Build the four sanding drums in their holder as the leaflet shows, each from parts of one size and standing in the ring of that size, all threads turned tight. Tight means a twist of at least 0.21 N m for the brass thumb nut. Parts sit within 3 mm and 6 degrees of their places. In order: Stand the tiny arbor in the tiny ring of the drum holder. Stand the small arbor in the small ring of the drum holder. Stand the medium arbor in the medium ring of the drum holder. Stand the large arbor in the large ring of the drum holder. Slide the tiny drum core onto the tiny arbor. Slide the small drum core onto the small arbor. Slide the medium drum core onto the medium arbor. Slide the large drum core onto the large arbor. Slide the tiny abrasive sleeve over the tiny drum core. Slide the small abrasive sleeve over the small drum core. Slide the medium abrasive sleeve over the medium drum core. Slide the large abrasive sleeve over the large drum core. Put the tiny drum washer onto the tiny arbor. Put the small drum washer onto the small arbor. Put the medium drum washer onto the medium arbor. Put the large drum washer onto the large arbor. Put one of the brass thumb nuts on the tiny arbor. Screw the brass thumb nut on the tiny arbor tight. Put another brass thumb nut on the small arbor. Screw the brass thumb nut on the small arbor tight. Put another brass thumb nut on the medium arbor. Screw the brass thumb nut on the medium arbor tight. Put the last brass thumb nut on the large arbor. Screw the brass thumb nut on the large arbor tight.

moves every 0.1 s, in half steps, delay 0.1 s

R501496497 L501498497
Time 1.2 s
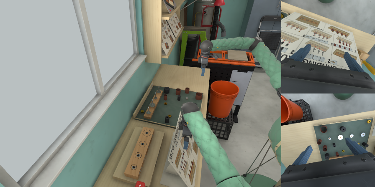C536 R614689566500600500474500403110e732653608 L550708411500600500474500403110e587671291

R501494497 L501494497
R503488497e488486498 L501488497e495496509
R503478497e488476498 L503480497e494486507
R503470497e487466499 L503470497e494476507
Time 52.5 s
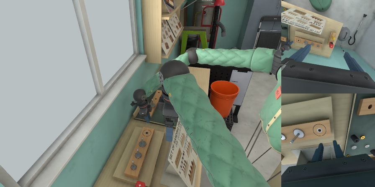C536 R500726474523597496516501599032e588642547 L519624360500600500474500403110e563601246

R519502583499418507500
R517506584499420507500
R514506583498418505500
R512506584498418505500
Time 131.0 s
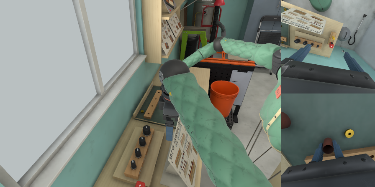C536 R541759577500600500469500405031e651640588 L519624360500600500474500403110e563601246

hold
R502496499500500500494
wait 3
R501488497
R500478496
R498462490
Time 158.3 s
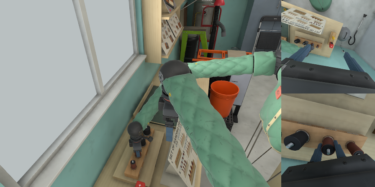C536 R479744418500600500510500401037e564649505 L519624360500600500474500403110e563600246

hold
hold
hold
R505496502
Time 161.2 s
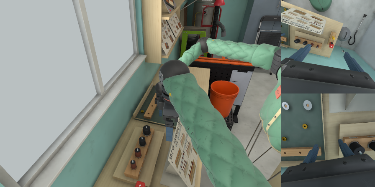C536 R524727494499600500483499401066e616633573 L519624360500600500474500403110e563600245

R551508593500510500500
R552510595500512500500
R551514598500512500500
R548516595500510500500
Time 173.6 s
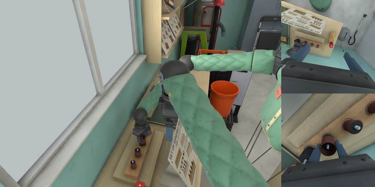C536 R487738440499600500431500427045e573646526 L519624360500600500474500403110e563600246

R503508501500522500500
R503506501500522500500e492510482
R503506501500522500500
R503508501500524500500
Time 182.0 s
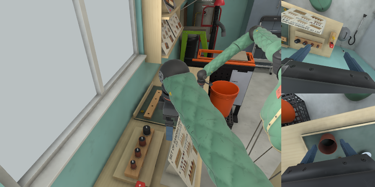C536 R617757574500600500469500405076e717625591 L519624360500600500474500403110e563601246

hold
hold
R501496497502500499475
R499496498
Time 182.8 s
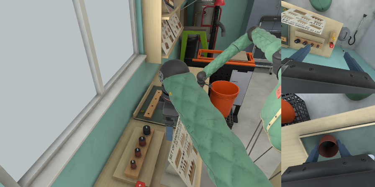C536 R617760574500600500469500405055e715626592 L519624360500600500474500403110e563601246

hold
hold
R501488497
R499480494
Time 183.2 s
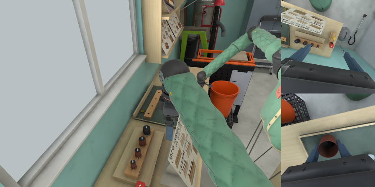C536 R617759574500600500469500405054e715626592 L519624360500600500474500403110e563601246

R488472483500498500500
R472464471500496500500
R451464453500494500500
R434464437500494500500
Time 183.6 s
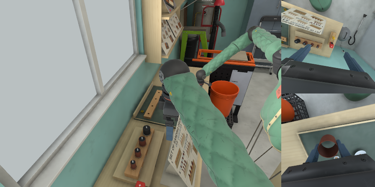C536 R613753570500600500471500404054e715625592 L519624360500600500474500403110e563601246

R423468429500492500500e414512513
R420470426500490500500
R414468422500490500500
R421474423500490500500
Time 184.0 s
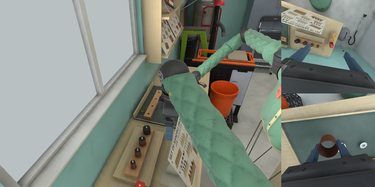C536 R595747555500600500477500403054e701628594 L519624360500600500474500403110e563601246

R424476426500490500500
R422474427500490500500
R422476427500490500500
R422476425500490500500e385508487
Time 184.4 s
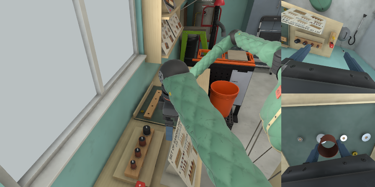C536 R578742539501600500484500401054e680631594 L519624360500600500474500403110e563601246

R422476427501492502500e387506481
R420474426501492502500e390508478
R424474426498490501500e390508472
R425474428498490501500e392504468
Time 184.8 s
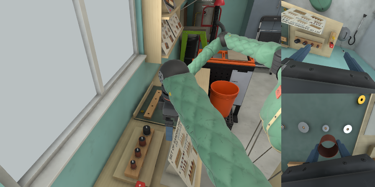C536 R560738523501600500491500400054e658632591 L519624360500600500474500403110e563601246

R422474427500490500500
R421474428501490502500
R422476427501490502500
R423476429500492500500
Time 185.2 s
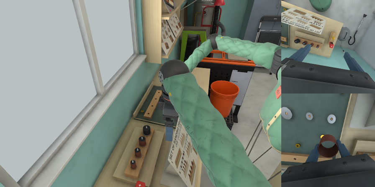C536 R543733507500600500499500400054e637632584 L519624360500600500474500403110e563601246

R423476429500492500500e398500446
R422474427498490501500
R423474429499490503500
R423474429501490502500
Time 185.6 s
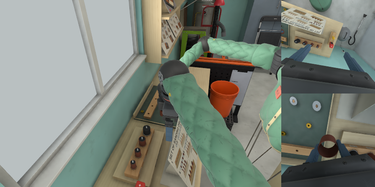C536 R525728491501600500506500400054e617632574 L519625360500600500474500403110e563601246

R424476431500490500500
R424478431500490500500
R426482434501492502500e417504425
R432488438499492503500e424504426
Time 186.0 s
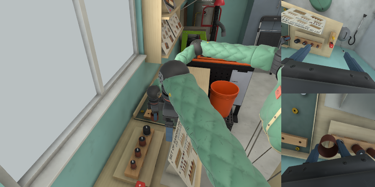C536 R508723475501600500513500401054e599632560 L519625360500600500474500403110e563601246

R445496448498492501500
R456502458500492500500
R474510474501494502500
R487514486501496502500
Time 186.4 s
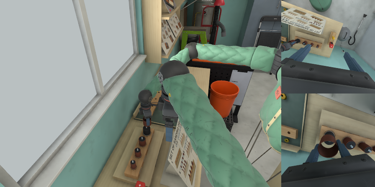C536 R496723465501600500518500402054e587632548 L519625360500600500474500403110e563601246

R498510496
R502500499498498501500
hold
R503496501500500500500
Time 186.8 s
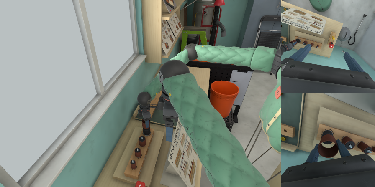C536 R494726463500600500521500402054e585634546 L519624360500600500474500403110e563600246

R503498501
R504502505
R505504507
R504506505
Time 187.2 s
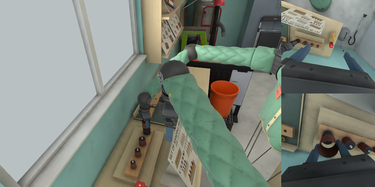C536 R494726464501600500520500402054e585634545 L519625360500600500474500403110e563601246

R503508503
R503508503
R501508502
R503508501
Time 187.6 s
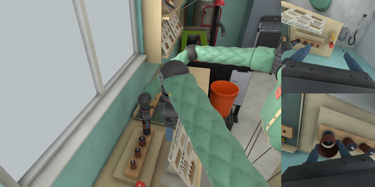C536 R495729464501600500520500402054e585635546 L519624360500600500474500403110e563601246

R503508501500502500500
R503506501500516500500
R503506501500530500500
R503504503501534502500
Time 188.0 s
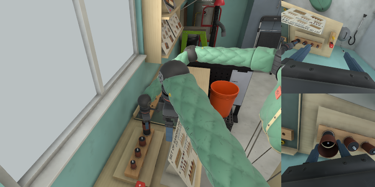C536 R494731464501600500512500401054e585637545 L519625360500600500474500403110e563601246

R503502503501536502500
R503502501500536500500
R503502501500536500500
R503504501500536500500
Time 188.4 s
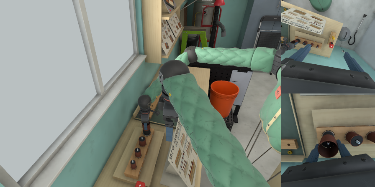C536 R494732464501600500485501401055e585638545 L519624360500600500474500403110e563601246

R503506501500536500500
R503506501498530501500
R503506501498526501500
R504508500500522500500
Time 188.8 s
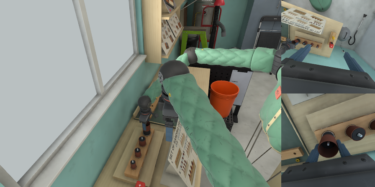C536 R494734464501600500461500408054e585640545 L519625360500600500474500403110e563601246

R504508500501522502500
R503508501501522502500
R503508501500522500500
R503508501500522500500e488510483
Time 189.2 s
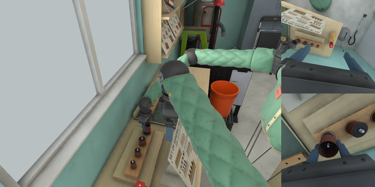C536 R495736464500600500445500416054e585642545 L519624360500600500474500403110e563601246

R501508502500522500500
R501508502500524500500
R503508503500522500500
R503508503498522501500
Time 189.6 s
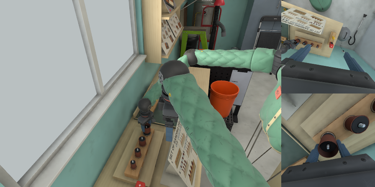C536 R494739464501600500432501427054e585643544 L519625360500600500474500403110e563601246

R503508501498522501500
R503508501500524500500
R503510501500524500500
R503510501500522500500
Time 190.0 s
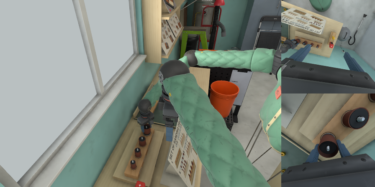C536 R494741464501600500420500440054e585645544 L519624360500600500474500403110e563600246

R503508501501522502500
R503508501501520502500
R503508501500518500500
R503504501500514500500
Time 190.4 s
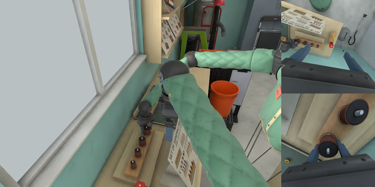C536 R494744464500600500411500454054e586647543 L519625360500600500474500403110e563601246

hold
hold
R505500502500500500515
hold
hold
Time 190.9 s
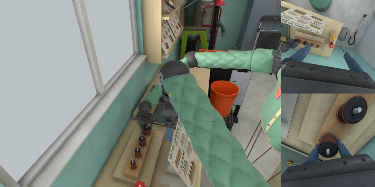C536 R494744464500600500409500458054e586648543 L519624360500600500474500403110e563601246

R503500501
hold
hold
hold
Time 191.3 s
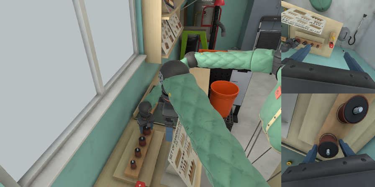C536 R494745464500600500409500458069e586648543 L519625360500600500474500403110e563601246

hold
hold
R504498505
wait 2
R503494501
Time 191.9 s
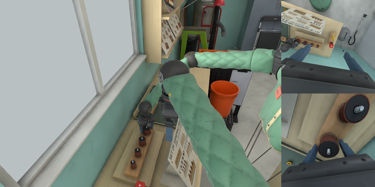C536 R495745465500600500409500458069e586648543 L519624360500600500474500403110e563601246

R503480501
R503460501
R503438501
R507426506
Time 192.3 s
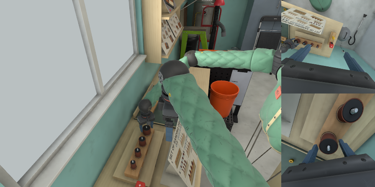C536 R495739464500600500409500458069e586646544 L519625360500600500474500403110e563601246

R521442524500498500500
R538470542499494498476
R556494563499490498500e541492545
R568506577500488500500
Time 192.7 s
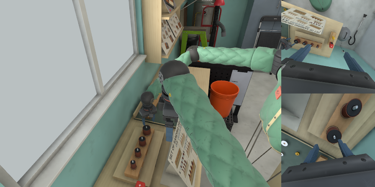C536 R500729471500600500411500455053e591640551 L519625360500600500474500403110e563601246

R574514585500484500500
R575518583500482500500
R573518584500482500500
R573518582499484498500
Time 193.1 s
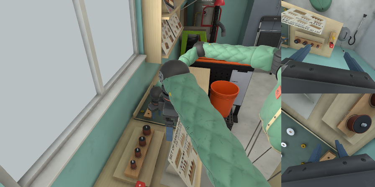C536 R516733489500600500417500445045e606638565 L519624360500600500474500403110e563600246

R573520582499484498500e567498545
R572520580500484500500
R573520584500482500500
R573520584500482500500
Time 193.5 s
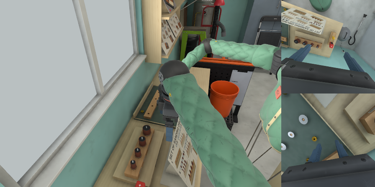C536 R531738507500600500424500434045e624637577 L519625360500600500474500403110e563601245

R570518581500484500500
R573520582500484500500e569492529
R573520582500482500500
R572518580500482500500
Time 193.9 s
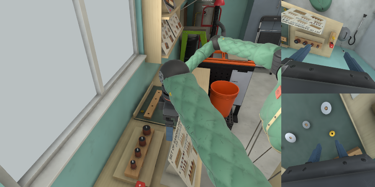C536 R547743525500600500434500425045e643636586 L519624360500600500474500403110e563601246

R572520580502484499500
R574520581502484499500
R571518578500484500500
R572518580500482500500
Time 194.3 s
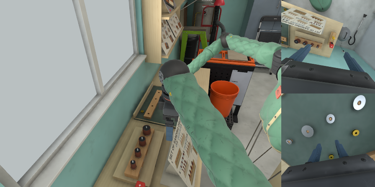C536 R563747543500600500444500417045e662635591 L519624360500600500474500403110e563601246

R571520578500482500500e560490509
R572520580500484500500
R565516574500484500500
R563516571502484499500
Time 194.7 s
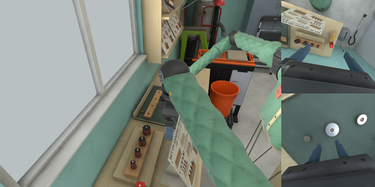C536 R578752561500600500456499410045e680632594 L519624360500600500474500403110e563601246

R554512559502484499500
R541508545500486500500
R531506530500490500500
R521502519502492499500
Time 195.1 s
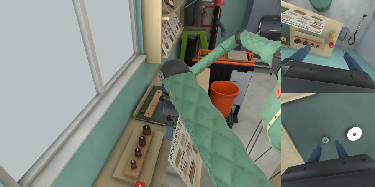C536 R589756573500600500466500406045e692631594 L519624360500600500474500403110e563601246

R511498510
R503496501500500500500
R501496497
hold
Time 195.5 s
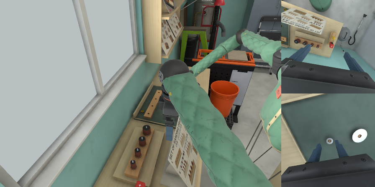C536 R591756575500600500469500405045e695630594 L519624360500600500474500403110e563601246

hold
hold
R500496496
R499496494
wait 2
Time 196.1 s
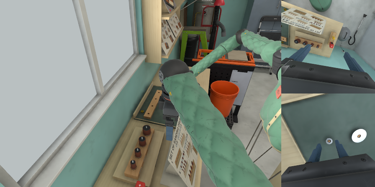C536 R591756575500600500468500405045e694630594 L519624360500600500474500403110e563601246

hold
R502510495
R500524491
R499526494
R500520496
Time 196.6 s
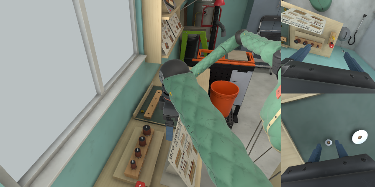C536 R591759574500600500468500405045e693631594 L519624360500600500474500403110e563601246

R503510497
hold
hold
R501496497501500502474
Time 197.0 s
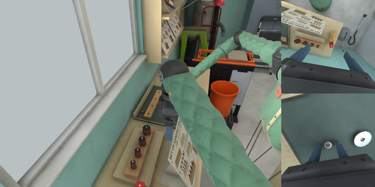C536 R591763574500600500468500405045e691633594 L519624360500600500474500403110e563601246

R499496498
hold
hold
hold
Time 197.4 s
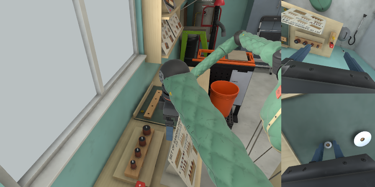C536 R590762574500600500468500405024e691633594 L519624360500600500474500403110e563601246

R501496497500500500492
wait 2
R502486499
R500476496e487490501
R490466482e483492501
